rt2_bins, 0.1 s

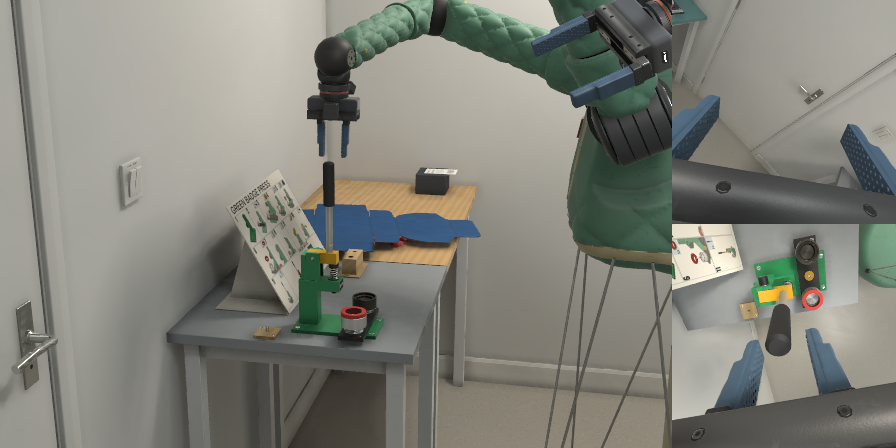R 693 -45 419, 3 1 -100, -100 -4 -3, 39. L 219 764 703, 88 24 -40, 41 -82 41, 110. Base. Camera 235 1937 842, 21 -94 -28, -98 -22 -1

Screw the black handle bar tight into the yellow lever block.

0 118 117 131 129 118 144 71 128 128 128 128 128 128 0 128 128 128
